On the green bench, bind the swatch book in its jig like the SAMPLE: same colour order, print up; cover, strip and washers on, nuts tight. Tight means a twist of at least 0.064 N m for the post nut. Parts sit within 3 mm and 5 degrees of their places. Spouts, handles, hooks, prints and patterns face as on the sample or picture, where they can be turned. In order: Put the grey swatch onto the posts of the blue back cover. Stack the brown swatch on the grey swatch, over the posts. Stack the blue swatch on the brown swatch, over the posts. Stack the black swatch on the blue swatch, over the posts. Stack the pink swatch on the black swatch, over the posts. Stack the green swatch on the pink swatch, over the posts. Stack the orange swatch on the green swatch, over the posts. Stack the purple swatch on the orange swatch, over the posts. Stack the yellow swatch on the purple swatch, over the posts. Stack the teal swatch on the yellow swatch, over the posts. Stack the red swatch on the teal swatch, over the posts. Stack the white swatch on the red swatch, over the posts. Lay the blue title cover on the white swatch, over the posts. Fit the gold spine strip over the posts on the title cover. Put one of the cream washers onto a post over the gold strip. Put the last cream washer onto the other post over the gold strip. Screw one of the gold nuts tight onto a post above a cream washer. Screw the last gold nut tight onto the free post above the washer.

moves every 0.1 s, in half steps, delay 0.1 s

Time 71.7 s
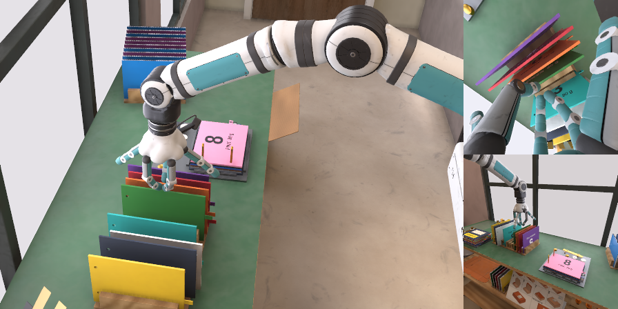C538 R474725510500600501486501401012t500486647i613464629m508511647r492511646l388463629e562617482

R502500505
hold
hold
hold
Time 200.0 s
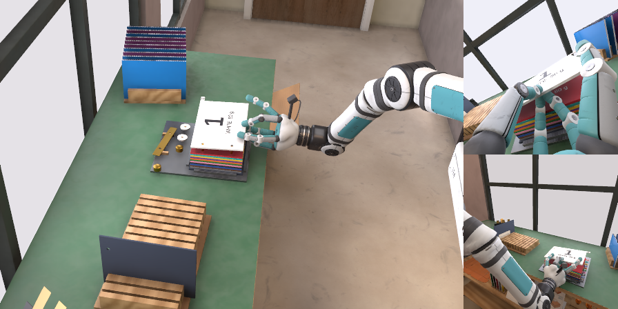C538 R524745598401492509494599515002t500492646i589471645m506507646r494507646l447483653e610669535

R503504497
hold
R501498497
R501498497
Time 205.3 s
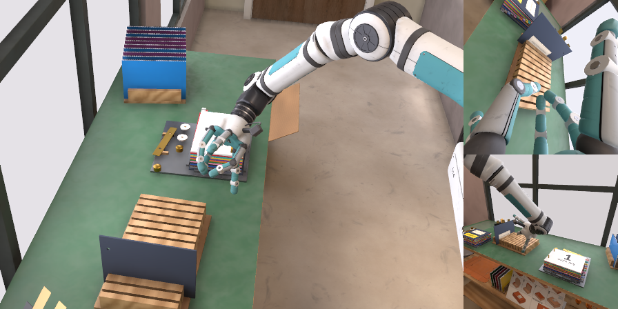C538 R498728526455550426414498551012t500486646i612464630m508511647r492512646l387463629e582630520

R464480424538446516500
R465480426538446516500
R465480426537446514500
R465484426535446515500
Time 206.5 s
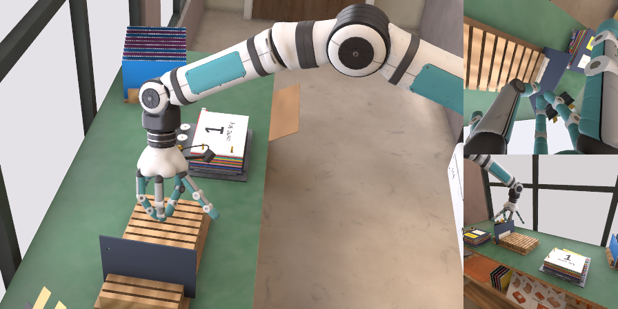C538 R476721480505595468440478423012t500486646i612464630m508511647r492512646l387463629e561615479

R479500448530450513500
R483504457527456512500
R487506471522466510500
R491508480519474507500
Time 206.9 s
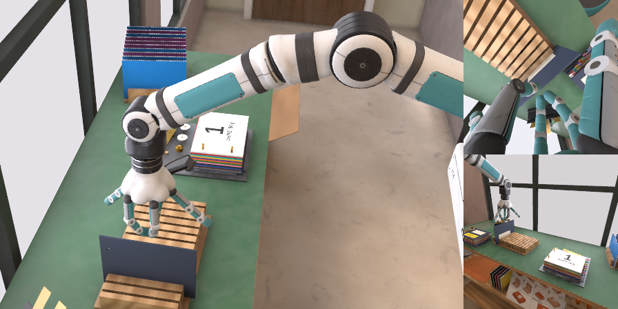C538 R471722470503600492473493404012t500486646i612464630m508511647r492512646l387463629e560613467

R497506488513480505500
R499502492508488503500
hold
hold
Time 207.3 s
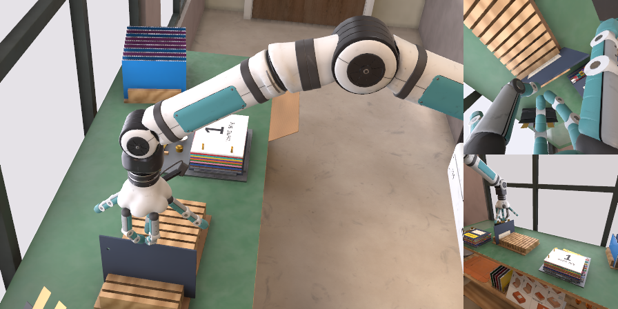C538 R469723467500600500486500401012t500486646i612464630m508511647r492512646l387463629e559612462

R503498503498500501500
hold
hold
hold
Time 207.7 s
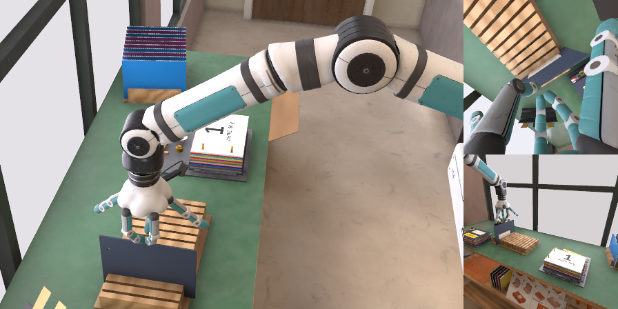C538 R469723467500600500486500401012t500486646i612464630m508511647r492512646l387463629e559612462

hold
R503498503
R504498505
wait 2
R503500501
R503512501
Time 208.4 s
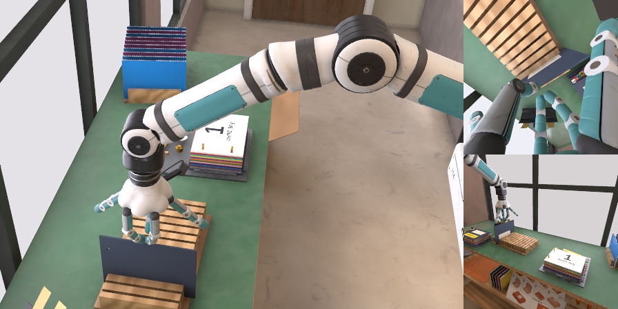C538 R470723468500600500486500401012t500486646i612464630m508511647r492512646l387463629e560612462

R503524501
R503528501
R503526501
R503520501
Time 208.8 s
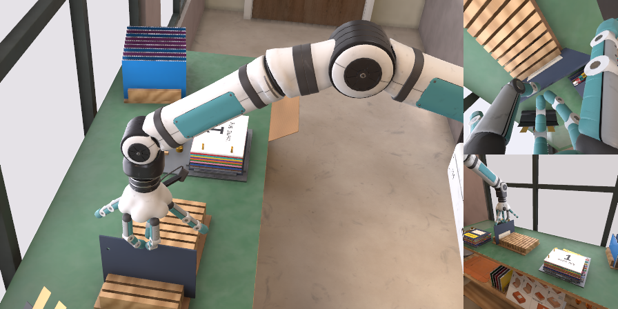C538 R470728468500600500486500401012t500486646i612464630m508511647r492512646l387463629e558615462

R503514503
R503506503
hold
hold
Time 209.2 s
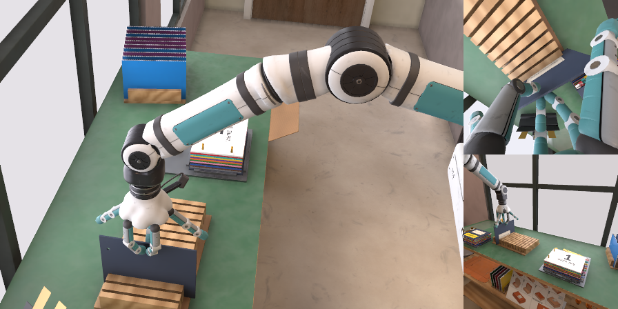C538 R470732468500600500486500401012t500486646i612464630m508511647r492512646l387463629e558617462

Rt500503500i501499499m498497500r502497500
Rt500504500m497496500r502496500
Rt500504500m497495500r503496500
Rt500504500i501500499m496495500r503496500
Rt500504500m495494501r504495501
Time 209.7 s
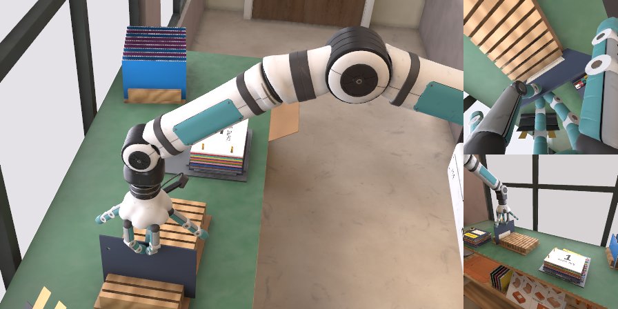C538 R470731468500600500486500401006t500489646i612463630m507509647r493509647l387463629e558617462

Rt500499500m497497500r505494501
Rt500509494i499500500m493491492r507493493l501501501
Rt500518488i497501502m488485486r512486486l504501504
Rt500525482i495502504m485481481r515483480l506502505
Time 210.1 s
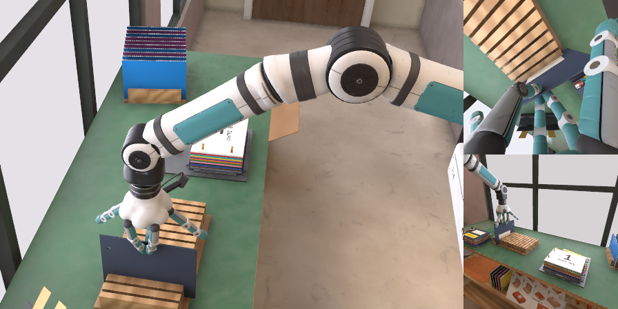C538 R470731468500600500486500401002t500489647i611464631m506506649r494506650l388463629e558617462

Rt500523484i495502504r515483483l506502505
R503490501i497501503m485481483r515482484l506502505
R503480501i498500501l506502505
R503464501l506502505
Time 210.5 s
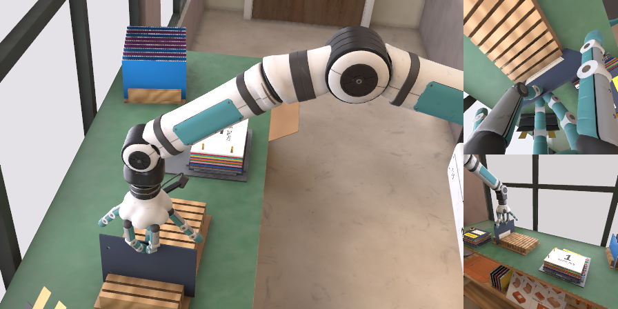C538 R470731468500600500486500401000t500492646i601467639m505506647r494506647l394466635e558617462

R503446501i498501501l506502504
R509426500i496502503l504501502
R520410500i495502503l502501501
R531400497l504501502
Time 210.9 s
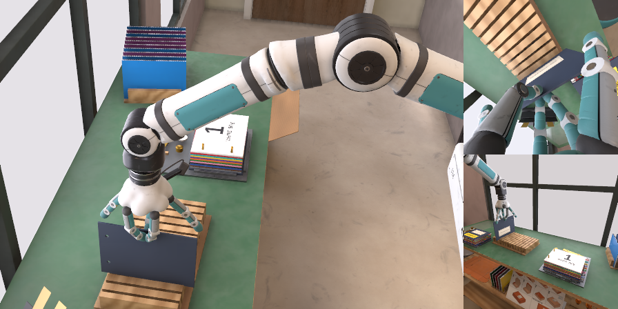C538 R470720467500600500486500401000t500492645i599468640m505506647r494506647l401468641e561610462

R542396496l506502503
R551402497503498501500i497501501
R558412502503496503500l505502503
R557434518505490506500i497501502r515482484l504502502
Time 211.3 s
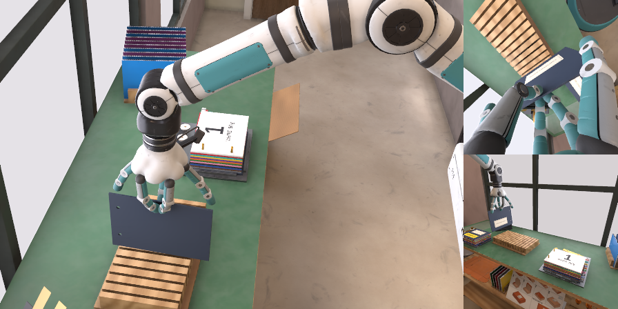C538 R478699467499600501486500401000t500492645i594470643m505506647r494506647l407470643e571591461

R547462547511480515500i496501502
R539488568515474519500
R534502581518474520500i499500500l501500500
R529510590520474520500i499500500
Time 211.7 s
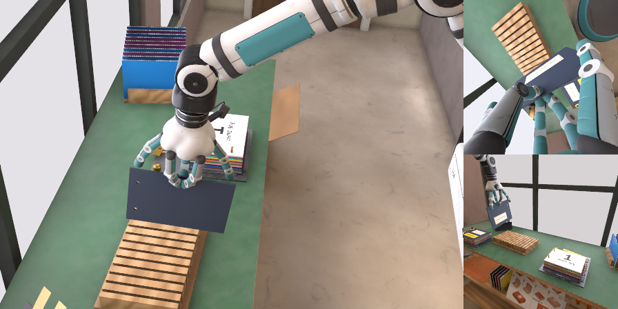C538 R488690475488599507499507400000t500492645i590471645m505506647r494506647l411471645e584577462

R527516595520474520500
R526520598518472520500
R526524598519474522500
R525524600521474521500
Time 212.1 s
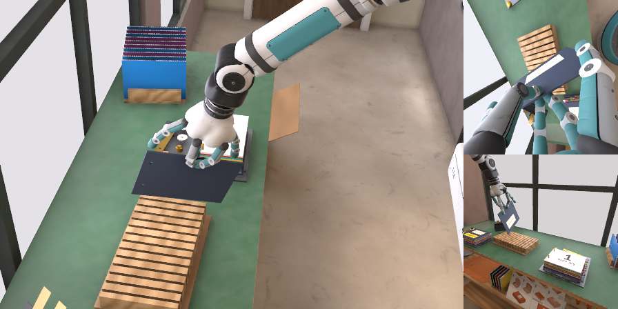C538 R493694495471594516517522404000t500492645i589471645m505506647r494506647l411471645e590573468

R525526600521474521500
R525528600521476521500
R526530602522476521500
R525530600523476522500
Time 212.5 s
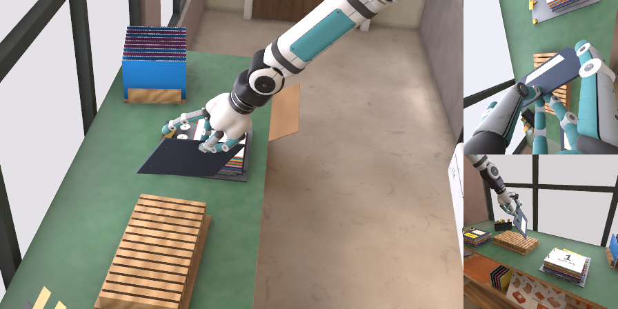C538 R498700517453585523530540413000t500492645i589471645m505506647r494506647l411471645e593573477

R527530600523476522500
R527530600523478522500m485480482r515483484
R528532597525480522500
R528532592525480522500
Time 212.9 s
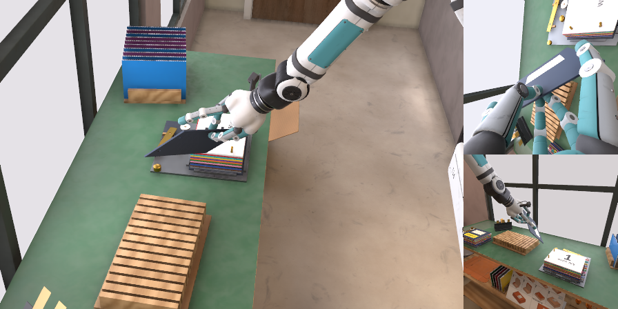C538 R502707539436572526536559428000t500492645i589471645m505506647r494506647l411471645e592579490

R528534591525480522500
R529536588526482523500
R530538585526482523500
R532538582526482523500
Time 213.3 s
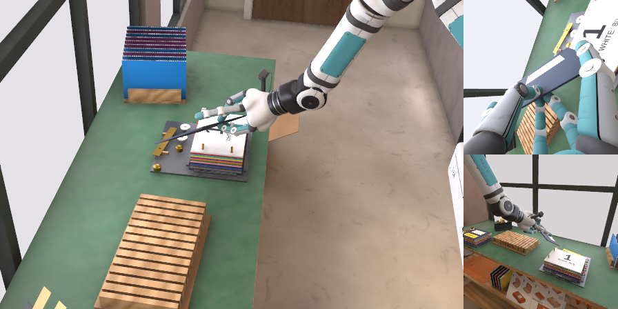C538 R508714559421555527535577446000t500492645i589471645m505506647r494506647l411471645e592590507

R531540578528482523500
R531540574528482523500
R532540571526482523500
R530540568526484523500
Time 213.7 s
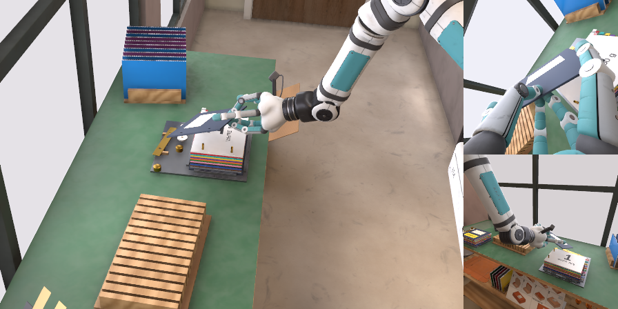C538 R514723576410536524528591468000t500492645i589471645m505506647r494506647l411471645e596609524

R531540565529484524500
R530538557528484523500t499522484r515484485
R527536551525486522500
R522532540522488521500
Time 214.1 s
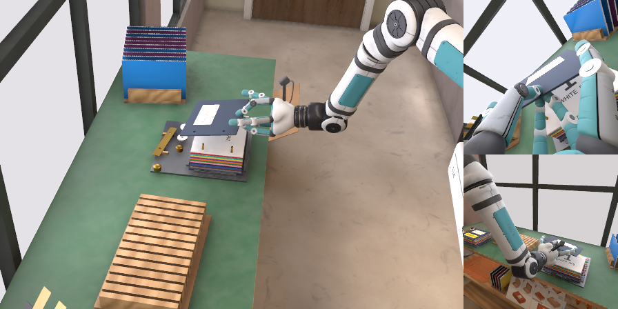C538 R520732591403516517514598490000t500492645i589471645m505506647r494506647l411471645e603633536

R519528529521490517500
R514520518515494513500
R509512509510496508500
R506506504506498504500
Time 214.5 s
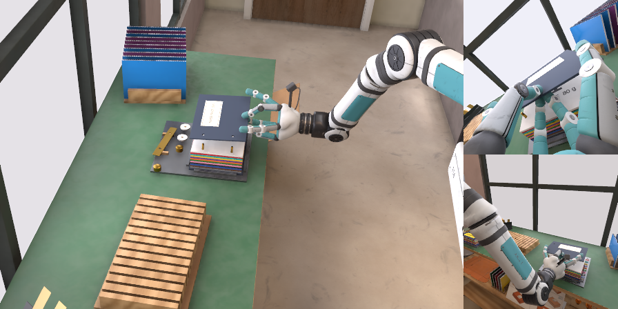C538 R524738598401502511502600505000t500492645i589471645m505506647r494506647l411471645e608653538

hold
R501498497501500502500
hold
hold
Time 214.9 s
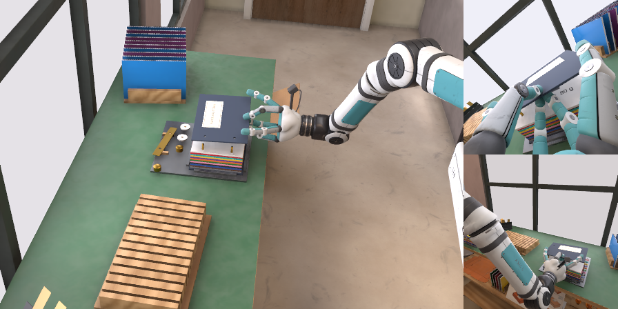C538 R524739598400499509500600508000t500492645i589471645m505506647r494506647l411471645e609656538

R502496499r515484486l505501501
Rl514504505
Rl514504505
Rl514505504
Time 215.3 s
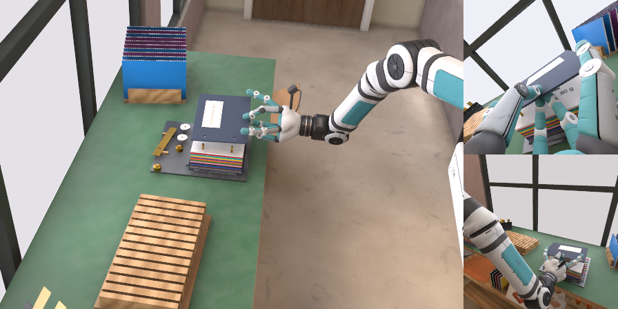C538 R524739598400499509500600508000t500492645i589471645m505506647r494507647l419474648e609656538

Rl514505503
Rl514505503
Rl514505502
Rl514505501
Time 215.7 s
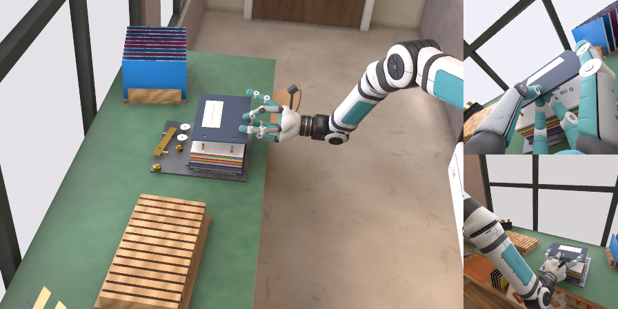C538 R524739598400499509500600508000t500492645i589471645m505506647r494507647l434479651e609656538

hold
hold
hold
hold
